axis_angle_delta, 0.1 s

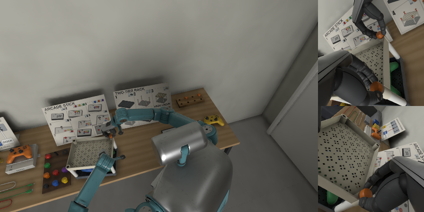R 606 29 191, 2 2 -100, 81 58 2, 17, tips 15 28 124, 21 60 126, 4 60 125. L 484 152 193, 1 -2 -100, -97 25 -1, 17, tips 15 -29 124, 21 -62 126, 4 -60 125. Base. Camera -66 316 1207, 43 -50 -75, -78 -63 -3

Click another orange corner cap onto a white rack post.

right position: 0.0 0.0 0.0; gripper: 0.2; thumb: 0.2 1.9 -0.6; index: -0.1 -1.4 -0.5; middle: 0.0 -0.6 -0.2
left position: 0.0 0.0 0.0; gripper: 0.2; thumb: 0.4 -2.0 -0.6; index: -0.1 1.5 -0.5; middle: 0.0 0.6 -0.3
base: 0.0 0.0 0.0
